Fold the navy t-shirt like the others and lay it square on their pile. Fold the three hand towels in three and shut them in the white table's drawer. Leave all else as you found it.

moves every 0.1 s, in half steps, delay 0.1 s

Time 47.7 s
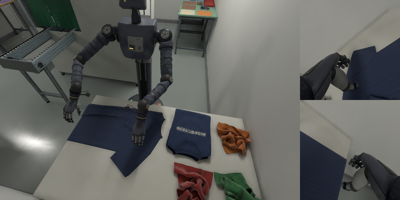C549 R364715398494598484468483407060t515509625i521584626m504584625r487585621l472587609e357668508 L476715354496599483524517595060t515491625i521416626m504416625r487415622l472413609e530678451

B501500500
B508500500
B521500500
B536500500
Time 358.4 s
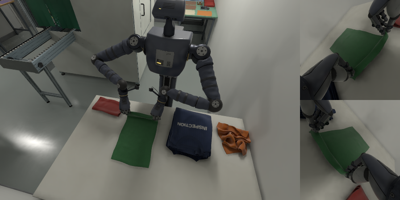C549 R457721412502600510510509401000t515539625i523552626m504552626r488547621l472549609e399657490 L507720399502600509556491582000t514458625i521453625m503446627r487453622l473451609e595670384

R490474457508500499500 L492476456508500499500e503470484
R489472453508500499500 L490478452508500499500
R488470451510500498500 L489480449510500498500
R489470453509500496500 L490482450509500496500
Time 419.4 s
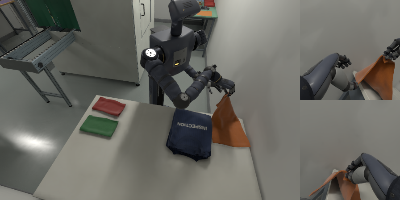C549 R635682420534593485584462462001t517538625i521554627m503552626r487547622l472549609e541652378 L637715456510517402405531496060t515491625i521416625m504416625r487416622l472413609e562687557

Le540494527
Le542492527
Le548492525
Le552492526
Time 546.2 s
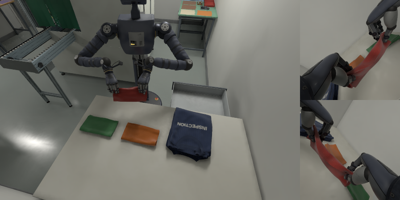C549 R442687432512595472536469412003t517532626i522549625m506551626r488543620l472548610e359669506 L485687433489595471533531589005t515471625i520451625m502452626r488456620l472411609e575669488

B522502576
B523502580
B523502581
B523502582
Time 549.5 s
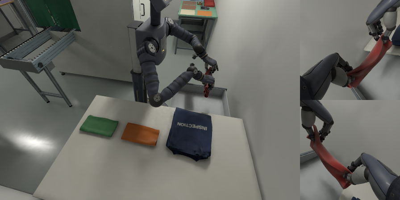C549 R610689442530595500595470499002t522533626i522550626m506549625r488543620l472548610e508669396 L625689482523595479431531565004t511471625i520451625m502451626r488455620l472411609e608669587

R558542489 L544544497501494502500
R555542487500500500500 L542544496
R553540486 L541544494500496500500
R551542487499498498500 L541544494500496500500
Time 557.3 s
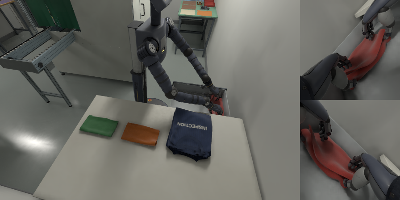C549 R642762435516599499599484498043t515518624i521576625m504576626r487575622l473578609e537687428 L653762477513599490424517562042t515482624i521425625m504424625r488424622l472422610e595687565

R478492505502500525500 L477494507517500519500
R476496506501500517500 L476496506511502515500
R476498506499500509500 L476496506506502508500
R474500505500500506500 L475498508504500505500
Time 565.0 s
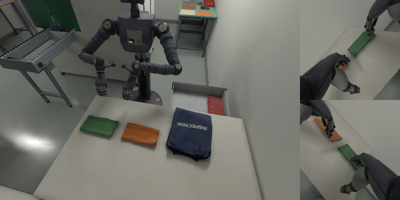C549 R411699451500600493506493400084t515497624i521596626m504596626r487598622l473597606e357673536 L456699440497600494551507586085t515504624i521403625m504404625r488403622l473406607e549670474

B497501488
R501500498 L504500499
R501500498
hold
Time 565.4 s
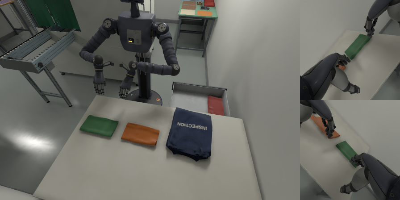C549 R408699455500600493502493400084t515497624i521596626m504596626r487598622l473597606e356673542 L452699442497600494554507584085t515504624i521403625m504404625r488403622l473406607e546670473

hold
hold
R480516466 L480514466 B500500500
R460532430502500499500 L462530430502498499500
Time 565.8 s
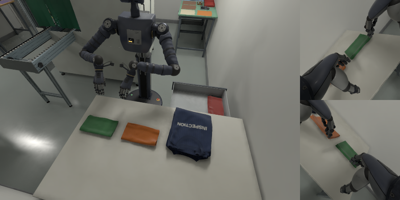C549 R408700454500600493502493400084t515497624i521596626m504596626r487598622l473597606e356673541 L452699442497600494554507584085t515504624i521403625m504404625r488403622l473406607e546670472

R451540414 L454540415
R450538416502500499500 L454538417502498499500
R456534425 L458534424502498499500
R460532430501500502500 L462530432500498500500
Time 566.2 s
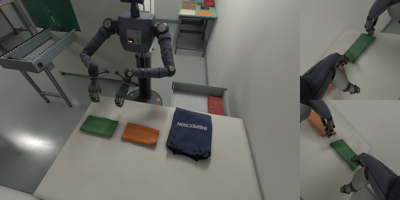C549 R399707438500600495502495400084t515497624i521596626m504596626r487598622l473597606e360673535 L444707426498600496553504585085t515504624i521403625m504404625r488403622l473406607e536670470

R461532434501500502500 L465532435500498500500e442488491
R464532437502502499500 L466534437500498500500e442486493
R468532443 L468530443500498500500
R472530450500500500500 L472530450500498500500
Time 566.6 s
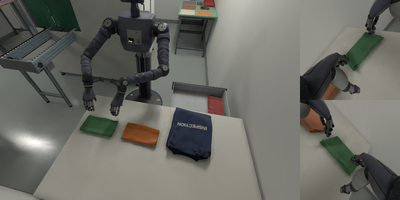C549 R391714425500600497502497400084t515497624i521596626m504596626r487598622l473597606e365672526 L436714412498600498552503585085t515504624i521403625m504404625r488403622l473406607e523668469

R474528457501500502500 L476526457500496500500
R477526463 L479526462
R483526467502500501500 L481526468500498500500
R487526475 L487526475501498498500
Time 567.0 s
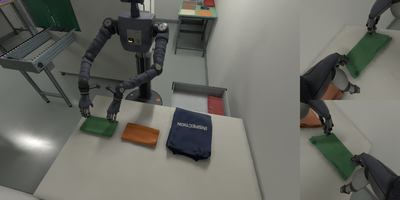C549 R385720415500600498502498400084t515497624i521596626m504596626r487598622l473597606e371670519 L431720403499600499550501586085t515504624i521403625m504404625r488403622l473406607e511666469

R491524484 L491524484
R493524491500502500500 L493524490500498500500
R496520495 L496522495
R499520498500500500500 L500522500
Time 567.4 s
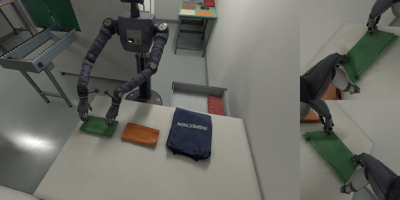C549 R383726411500600500501500400084t515497624i521596626m504596626r487598622l473597606e375670515 L429726399500600500549500587085t515504624i521403625m504404625r488403622l473406607e502664471

R500522500 L502524501
R500520500 L500522500e490498503
R500518500 L498520501e490494501
R500516500 L500516500e491494498
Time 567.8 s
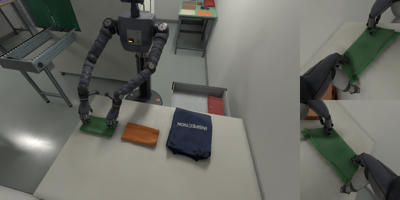C549 R383730411500600500501500400084t515497624i521596626m504596626r487598622l473597606e377671514 L428731399500600500549500587085t515504624i521403625m504404625r488403622l473406607e499665472

R501512502 Le496498499
hold
Rm500501500
hold
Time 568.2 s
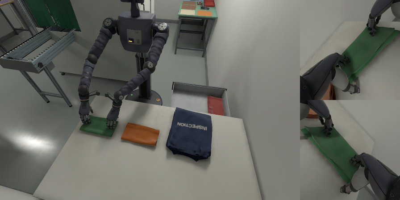C549 R383732411500600499501499400084t515497624i521597625m504597625r487598622l473597606e378671514 L428732399499600499549501587086t515504624i521403625m504403625r488403622l473406607e499664472

R501502504 L503504503m500499501
R513502525r500499499 L515504525
R526504549 L528504548
R533502559e461522552 L536504563i500502500m501501500
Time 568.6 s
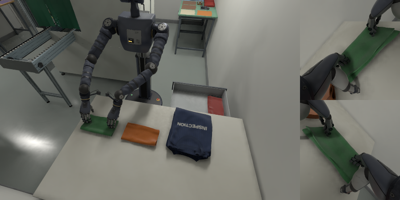C549 R384732414500600499501499400085t515497624i521597625m504598625r487598621l473597606e377673516 L430732402499600499549501587087t515504624i521402625m504402626r488402622l473406607e503665471

R534502561m500499500 L536504563
R531502560 L533504559
R528504557 L530504556m500501500
R527502553i501499500 L529504554i501502501
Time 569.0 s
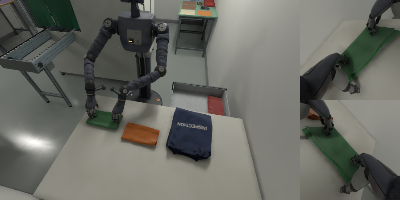C549 R391732426500600499501499400085t515497624i521597625m504598625r487597621l472597606e369677527 L437732414499600499549502587086t515504624i521403625m504402625r488402622l473406607e520672471

R529502552m500499500 L529504554m500501500r500501500
R527502551 L529504552
R524502549m500498500 L528504548
R524502547 L525504547i500502500m500501500e535506507
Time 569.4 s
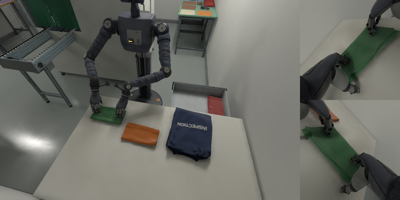C549 R397732437500600499501499400085t515497624i521597625m504597625r487597621l472597606e366680535 L442732425499600499549502587086t515504624i522403626m504403625r488403622l473406607e530676473

R522502544 L525504545r499501500
R522502542 L522504544m500502500
R519502540i500499500 L522504542i499502500
R519502540 L519504540m499501500
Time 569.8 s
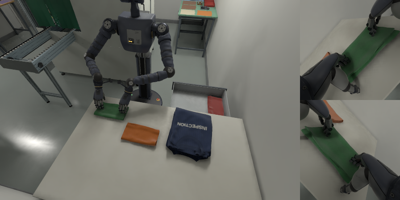C549 R401732446500600499501499400085t515497624i521597625m504597625r487597621l472597606e364682542 L447732434499600499549501587085t515504624i522404625m504403625r487403622l473406607e537677475

R517502539 L519504540
R514502536 L518504536m500501501r501500500
R513502534i500500501 L516504535i500501501
R513502532e492498515 L513504534r501499500
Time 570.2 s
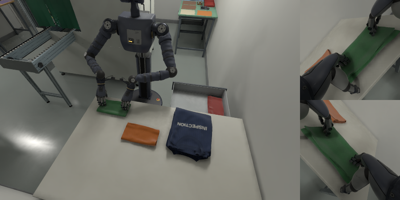C549 R405732454500600499501499400084t515497624i521597625m504597625r487597621l472597606e362683547 L450732442499600499549501587085t515504624i521404625m504403625r487403622l473406607e543679478

R512504530 L513504532m500501500
R509502526 L512504530m500501500
R509502526i500499500 L512504528
R507506525494500500500 L509506526494498502500e515506510
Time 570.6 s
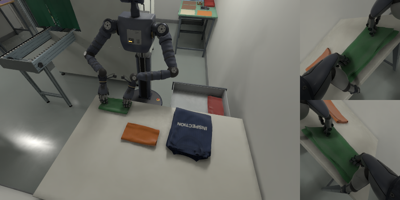C549 R407732460500600499501499400085t515497624i521597626m504597625r487597621l472597606e361683551 L453732448499600499549501587086t515504624i521403626m504403625r488402622l473406607e546680480

R505508526484500500500 L509510526487500506500i501502500
R505510526479500500500 L509512526484500509500
R504512524479500500500 L508514523482500511500
R503514520479500500500 L508516521482500511500i500501500
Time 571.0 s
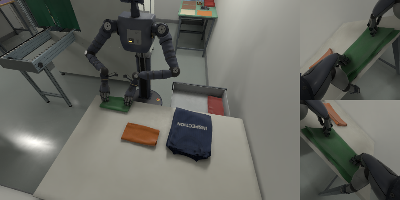C549 R408733465500599487501487401085t515497624i521597626m504597625r487597621l472597606e360685559 L454733453494599489549513586085t515504624i521403626m504403625r488402622l473405607e550683483

R504514515479500500500 L505516519482500511500
R504514515477500500500i500499500 L505514517482500509500r500501500
R502514514477500500500i500498499r500500501 L506514515480500510500i500502500
R502514514477500500500 L506514513480500512500r499501500
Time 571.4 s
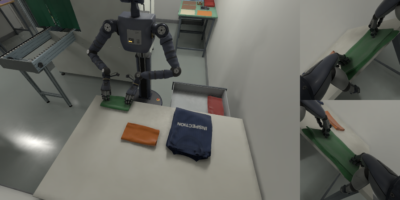C549 R409736468500596471501471404085t515497624i521597626m504597625r487597621l472597606e362687569 L455736456486596475547529583086t515504624i521403625m504403625r488402622l473405607e554687490

R503514512479500500500m499499501 L506516513482500511500
R503512510479500500500 L503516512482500509500m500502500e509514526
R503512510477500498500 L503514512480500510500r500501500e507514525
R502514508477500500500i500499501m500499500 L503514510480500512500e505514526
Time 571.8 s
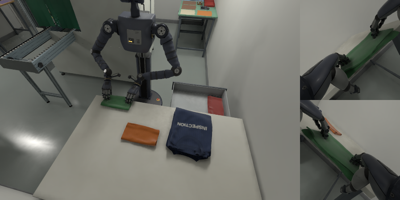C549 R410737470500590456501456410084t515497624i521596624m503597626r487597622l472597606e366691579 L455738458479590461544544578086t515504624i521403625m504403625r487402621l473405607e556691496

R502514506477500500500 L505514509482498511500
R501512504477500500500m501499500 L504514507482500511500i500503501
R503512503477500500500 L502514506480500512500
R503510503477500498500 L502514506480500512500r501501500
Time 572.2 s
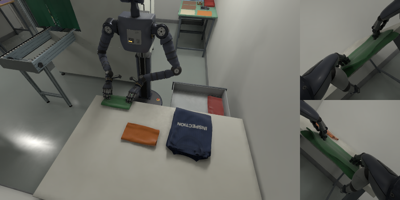C549 R410739470501581442501442419085t515497624i521597625m504597626r487597622l472597606e378697590 L455740459471581449540558571086t515504624i521403625m504403625r487403621l473405607e558693501

R502510501477500500500 L502514506482500509500
R501514504480500501500 L501512504484500509500
R500518508484500500500i500501500 L501512504484500509500
R502518508485502500500 L501512504484500509500
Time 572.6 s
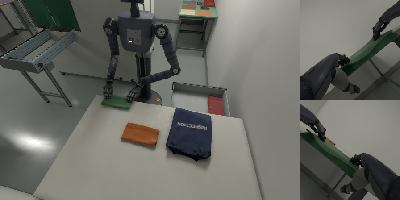C549 R411741470501571429501429429084t515497624i521596625m504597626r487597622l472597606e411705598 L455741459466571439535570562086t515504624i521403625m504403625r488403621l473405607e557696505

R501512504481502499500m500499499 L501512502484500509500m500503500r500501501
R499510502481500499500i500499500e554500477 L499510502486500508500i500504501
hold
Ri500498500r500500499 L501504502499500502500
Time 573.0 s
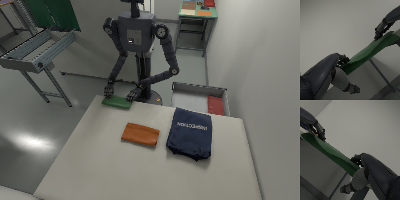C549 R411743471501561421501421439086t515497624i521598625m504598625r487598622l472597606e434706593 L455743459461562431531579554086t515504624i521403626m504403625r488402622l473405607e554698507

Li500504500
Ri500498501m500498501 Lm501502500
Ri500497501r501499500 Lr499501500
Rm500497501 L500504500
R499504496494500500500 L499506498494498502500
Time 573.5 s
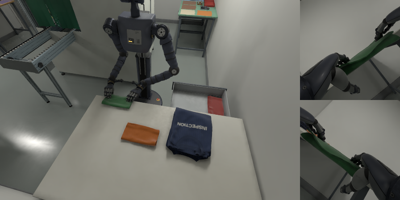C549 R411743471501561421501421439085t515497624i521597625m504598625r488598621l472597606e433706593 L455743459461561431530579553085t515504624i521403625m504403625r488402622l472405607e554698508

R500508494485500500500r500499501e513504478 L499508496488498508500r500502499
R500510492479502500500m500498500e507506473 L498512494482500511500i500503501
R500512492477502500500e498506471 L496512493480500512500m500502501
R499512490477500500500e491508469 L496512493478500510500
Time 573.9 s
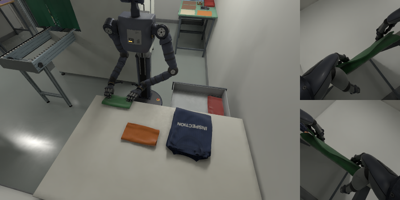C549 R411743470501553415501415447084t515497624i521597626m504597626r488597622l472597606e435706589 L454743459458553426526585547085t515504624i521404625m505403625r487403621l472405607e551700508

R499510490477500498500r499500500e485508467 L496510493480500510500m499502501
R498508492483500498500e485506477 L498508494486500508500
Lr500501501
Rr500499500 Lm500502500
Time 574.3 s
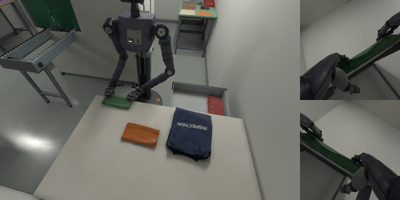C549 R411744469501539408500408461084t515497624i521597626m504597625r487598622l472597606e433708583 L454744458455539420519592534085t515504624i521404626m504403626r487403621l472405607e545701509

Lr501501501
hold
R499500498t500505500i500495500m500495500r500495500l500495502 L499500498t500495500i500505500m500505500r500505500l500505502
R499490498 L499490498r500504500
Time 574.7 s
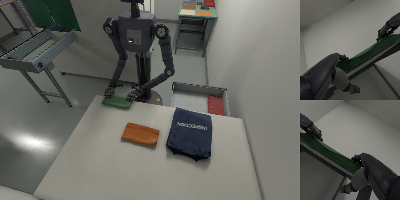C549 R411744468501539408500408461084t515497624i521596626m504596625r487597622l473596606e433708583 L454744457455539420519592534085t515503625i521404626m504404626r488403622l472405607e545702509

R500484500m500495500r500495500l500495502e492500515 L500484500t500496500r500504500l500505502
R501486502t500504500i500495500m500495500r500495500l500494501e486500516 L501486502t500496500i500505500m500504500r500505500l500505501
R501492502t500504500i500495500m500495500r500495500e487500512 L501490502t500496500i500505500m500505500r500505500l500504500
R501492502t500504500i500495500m500495500r500495500l500496500e490500509 L500492500t500496500i500505500m500505500r500505500l500503500
